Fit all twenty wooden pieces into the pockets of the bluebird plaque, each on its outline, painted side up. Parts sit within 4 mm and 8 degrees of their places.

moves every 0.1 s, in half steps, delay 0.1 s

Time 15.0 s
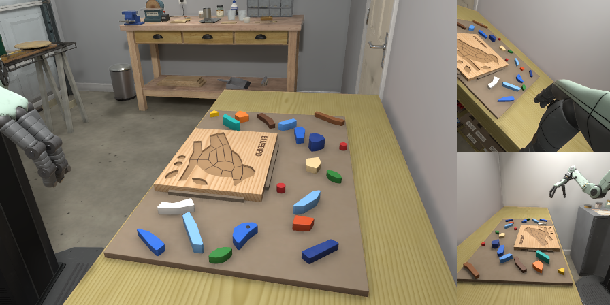C528 R416566370500600500600500495115t519487648i527625649m505626650r484626645e364548440

hold
Rm500498500
Ri497500500m500477498r500488501
Ri495500500m501448482r500451492
Ri493500499m502435455r502429465
Rm502452449r503438437
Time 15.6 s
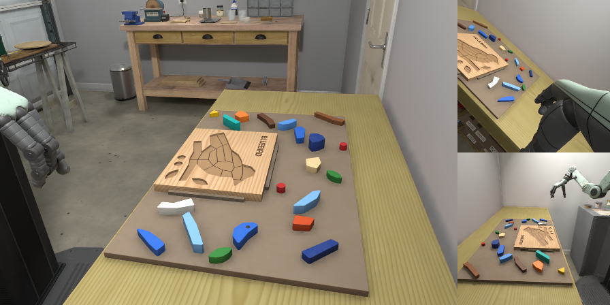C528 R416566370500600500600500495093t519487648i523624649m506574632r483578637e364548440

Rm502478463r503470443
Rm501495485
Rm501498492r500500491
Ri499500500m500500494r500500498
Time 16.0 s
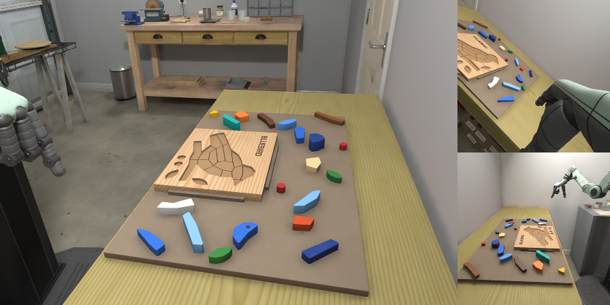C528 R416566370500600500600500495080t520487647i520621650m508553594r486548580e364548440

R506502500500502500500t500503501i500497500
R515508501500508500500t500507501i500494500m500500498
R527516504502514499500t500510501i500491500
R539520504502520499500t500511501i500491500
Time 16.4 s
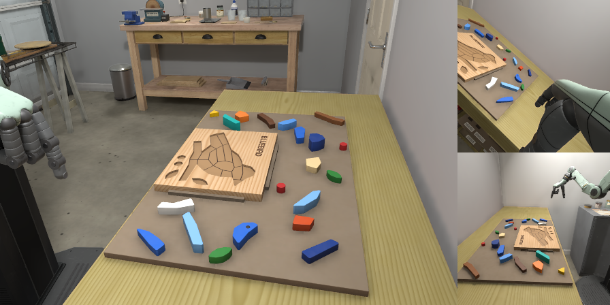C528 R420568370500600501599500489070t520494649i520614650m508553590r486548580e365549441

R552528506504528499500t500511500i500490500
R563534507503534497500t500511500i500489498
R567536506501536497500t500510500i500489492
R570536507501536497500t500508497i501489486
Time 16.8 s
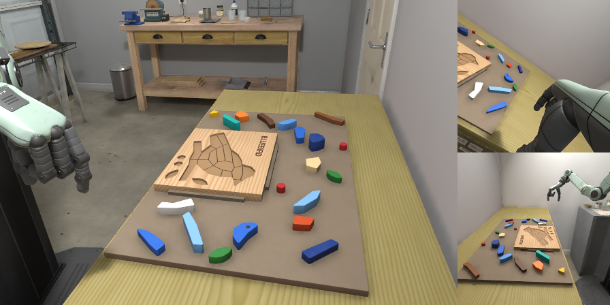C528 R433575372502600504594500465050t520507649i520599648m508552590r486548580e369552447

R570538507503536497500t500509491i502491483
R570538507503536495500t501510485i502491488
R568538508501536496500t502510482i502491494
R568538508501536496500t502509488i501496499
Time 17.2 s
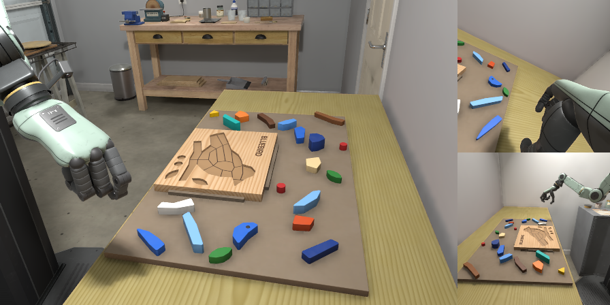C528 R448583373505600506581499441031t521520635i522587631m508552590r486548580e374553453

R570536507501536496500t501505494i501497500
R570536507501536496500t500503499i500498500
R570536507499538496500
R570538507499538496500t500502500
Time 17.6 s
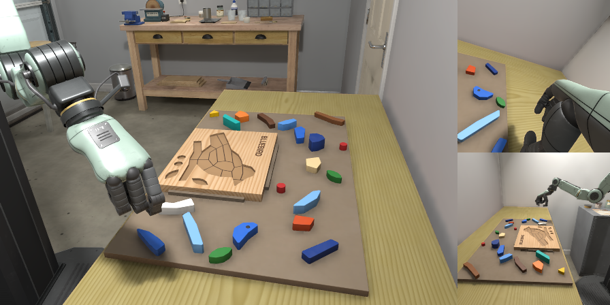C528 R464592375509599505561498421023t522525629i523583631m508552590r486548580e381552457

R570538509501536496500t500504500
R568536508500536494500t500502499i500498499
R565534506498536494500t501504498i501496498m500500497r500501497
R563532507499532496500t500500499i500500499m499500500r500501500
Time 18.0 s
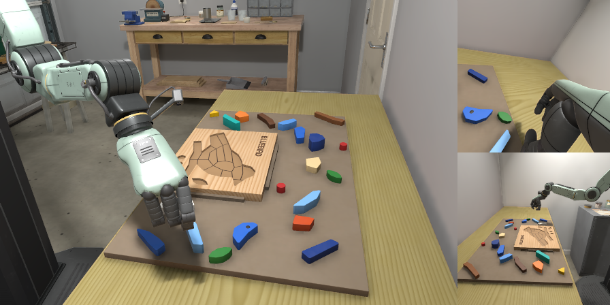C528 R479600376514599503537497407019t522529628i523581630m508552589r486548579e391548458

R555524507499528496500t500501501i500502501m500500501
R542510505499524496500t500500501r500500502
R530500503499516498500
R520498502497510499500
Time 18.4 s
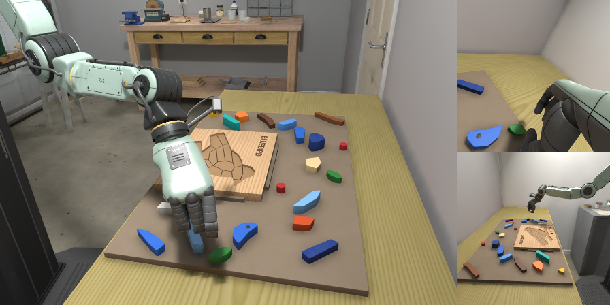C528 R489603377516599500520497402019t522530629i523583631m508552590r486549580e400543457

R511500501500506500500
R507500502500504500500
hold
hold
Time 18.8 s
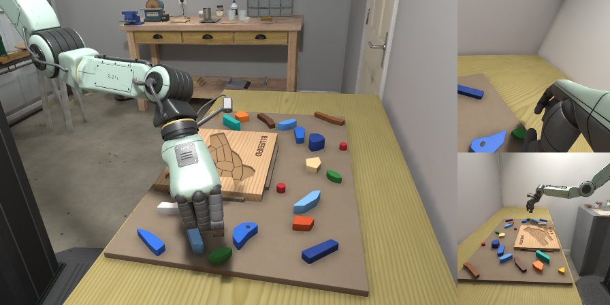C528 R491603378516599499517496401019t522530629i523583631m508552590r486549580e402541457

hold
R501508497
R505518496
R508530498
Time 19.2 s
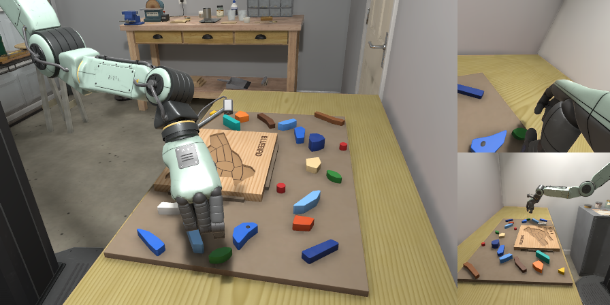C528 R491605377516599499517496402019t522530629i523583631m508552590r486549580e403540456

R508540498
R504554499
R500564500
R500556500
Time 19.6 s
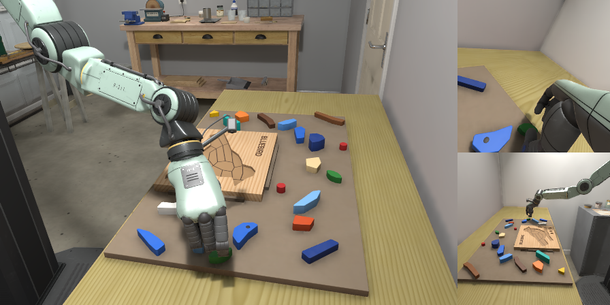C528 R492617377516599499517496402019t522530629i523583631m508552590r486549580e407536454

R500538500
R500520500
hold
hold
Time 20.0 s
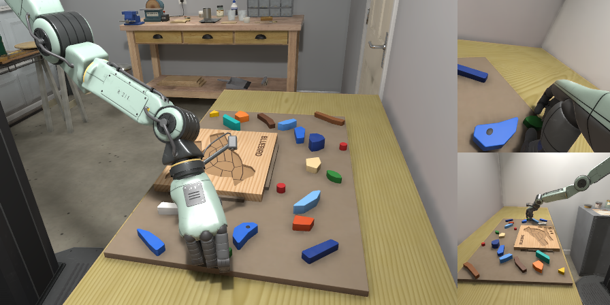C528 R492622377516599499517496402019t522530629i523583631m508552590r486549580e409532452

Rt500501500i500499500
Rt500504500i500496500
Rt500505500i500495500
Ri501495500
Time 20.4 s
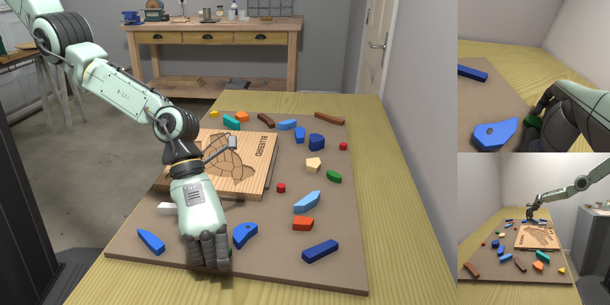C528 R492622377516599499517496402014t522533629i523580631m508552590r486549580e409532452

Ri501495500
Rt500501500i501495500
Rt500502500i500495500
Rt500503500i500495500
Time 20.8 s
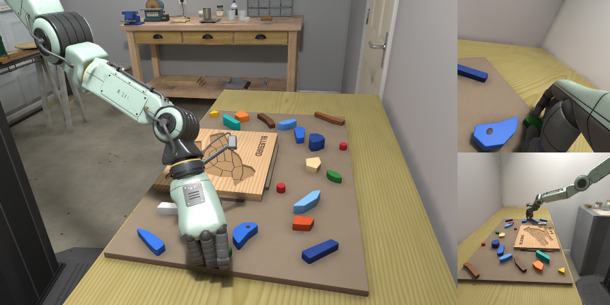C528 R492622377516599499517496402009t522535629i524574631m508552590r486549580e409532452

Rt500500499i500499499m500500499r500500499
Rt500502498i500497498m500500497r500500497
Rt500504497i501495497m500499496r500500496
Ri501496498m500500496
Rt500505499i501494498m500500496r500500497
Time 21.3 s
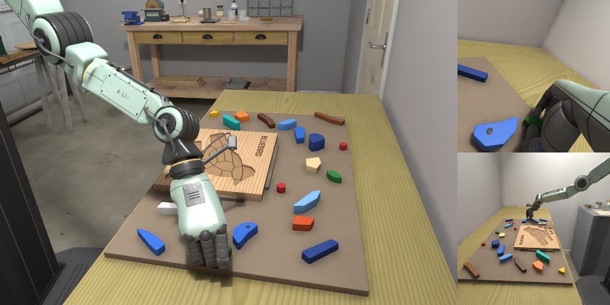C528 R492622377516599499517496402008t522536628i524574630m508552587r486549577e409532452

Rm500500496r500500497
Rm500500496r500500497
Rm500500496r500501497
R500494500t501505498i501494497m500500496r500501497
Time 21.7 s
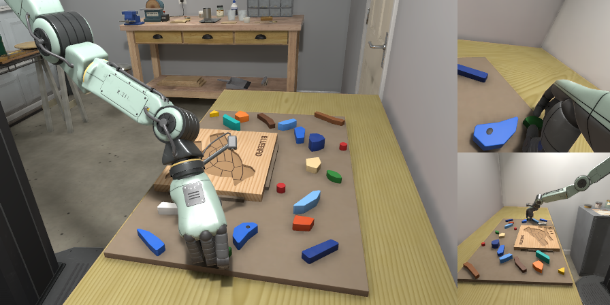C528 R492622377516599499517496402008t522536629i524573631m508552582r486549573e409532452

R500484500
R499472503500502500500m500500497r500501497
R499460504500504500500
R495468516500508500500t500505498m500501498r500501497
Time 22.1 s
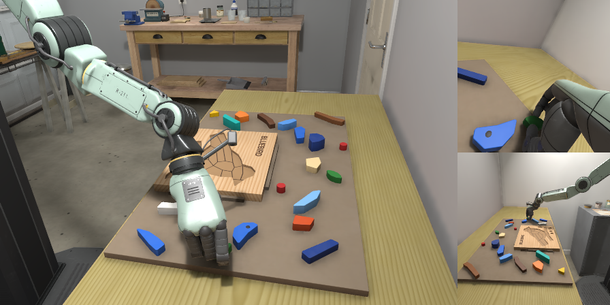C528 R492617377516599499516496401007t523536628i524573631m508552578r486550570e406537455

R492484528500514500500
R490498541500520500500
R489502552500526500500
R486502559501532502500
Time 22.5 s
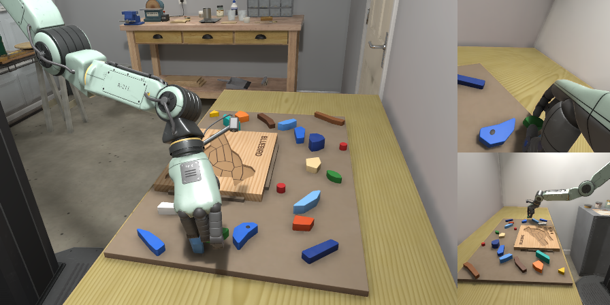C528 R490614384516599497503496400008t522536628i524573631m508553576r486551568e404542462

R485500566501536502500
R486500568500536500500
R484502568501536502500
R484502568501536502500
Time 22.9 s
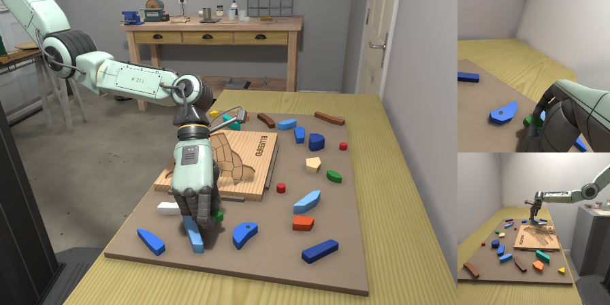C528 R487614398515599492477496403008t522536628i524573631m508553576r486551568e405545470

R484502568501536502500
R484502568501536502500
R486500568501536502500
R486500568503536501500
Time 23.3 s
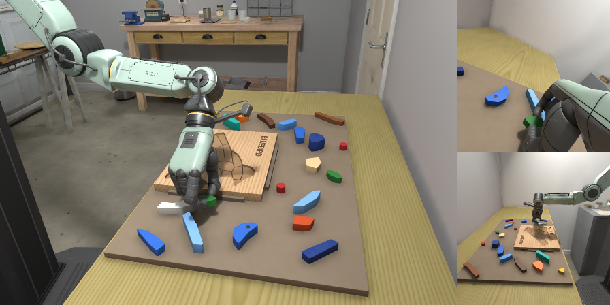C528 R483614413512599488451496413008t522536628i524573631m508553576r486551568e407545477

R484500568503536501500
R485500566501534502500
R488500561501532502500
R489500550503528501500
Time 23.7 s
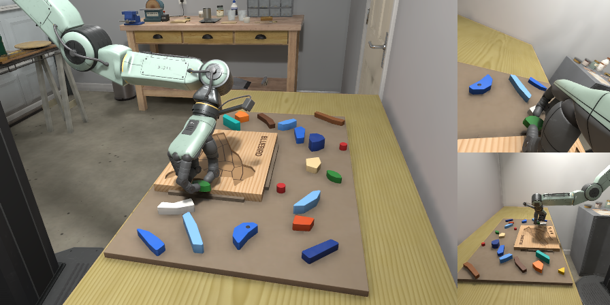C528 R479614428509599485430496429008t522536628i524573631m508553576r486551568e411542481

R492502540503522501500
R493502530501516502500
R495502518501510502500
R497504509
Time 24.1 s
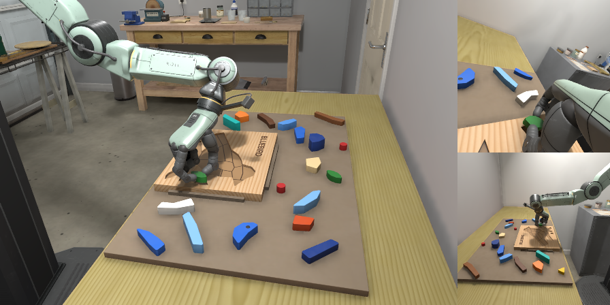C528 R477615436506599484420496441008t522536628i524573631m508553576r486551568e414541483

R499502504502502499500
R499502503
hold
hold
